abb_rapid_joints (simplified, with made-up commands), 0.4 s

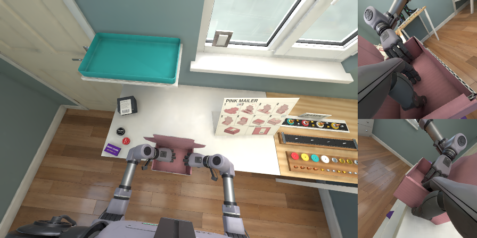R joints -19 3 95 -133 80 81, 247 -73 802, 0 10 -99, 0 99 10, 29, tips 15 39 124, 24 83 125, 5 83 125, -14 81 122, -34 77 109. L joints -18 4 97 -138 80 83, 256 92 798, 2 -1 -100, 0 100 -1, 39, tips 16 -19 124, 23 -73 125, 5 -74 125, -13 -74 121, -34 -75 109. Torso joints 637. Base. Head 7 69. Camera 216 7 1644, 36 4 -93, 12 -99 0
T_ROB_R: MoveAbsJ [-18.9,3.2,95.5,-133.1,79.7,81.0], v10, fine, tool0;
T_ROB_R: g_MoveTo 28.6;
T_ROB_R: Set_thumb [14.9,39.0,124.5];
T_ROB_R: Set_index [23.7,82.5,125.3];
T_ROB_R: Set_middle [5.0,82.6,125.2];
T_ROB_R: Set_ring [-13.9,81.4,121.7];
T_ROB_R: Set_little [-34.4,77.4,108.9];
T_ROB_L: MoveAbsJ [-18.1,3.9,96.9,-138.1,79.9,82.7], v10, fine, tool0;
T_ROB_L: g_MoveTo 39.4;
T_ROB_L: Set_thumb [15.7,-19.3,124.2];
T_ROB_L: Set_index [22.8,-73.2,125.4];
T_ROB_L: Set_middle [5.0,-74.2,125.3];
T_ROB_L: Set_ring [-13.2,-74.4,121.4];
T_ROB_L: Set_little [-33.9,-74.7,109.1];
Set_torso [637.2];
Set_base [0.0,0.0,0.0];
Set_head [6.9,68.8];

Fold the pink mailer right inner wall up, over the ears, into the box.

T_ROB_R: MoveAbsJ [-19.1,3.5,95.5,-132.9,79.9,80.8], v10, fine, tool0;
T_ROB_R: g_MoveTo 11.0;
T_ROB_R: Set_thumb [15.4,47.2,122.5];
T_ROB_R: Set_index [23.7,79.0,125.3];
T_ROB_R: Set_middle [5.0,81.4,125.0];
T_ROB_R: Set_ring [-13.8,80.2,121.7];
T_ROB_R: Set_little [-34.4,76.6,109.5];
T_ROB_L: MoveAbsJ [-18.3,4.0,96.0,-137.9,79.2,82.0], v10, fine, tool0;
T_ROB_L: g_MoveTo 46.1;
T_ROB_L: Set_thumb [14.8,-13.7,125.0];
T_ROB_L: Set_index [23.0,-74.9,124.9];
T_ROB_L: Set_middle [5.0,-74.8,124.9];
T_ROB_L: Set_ring [-13.2,-74.8,121.2];
T_ROB_L: Set_little [-33.8,-74.9,109.1];
Set_base [0.0,0.1,0.0];
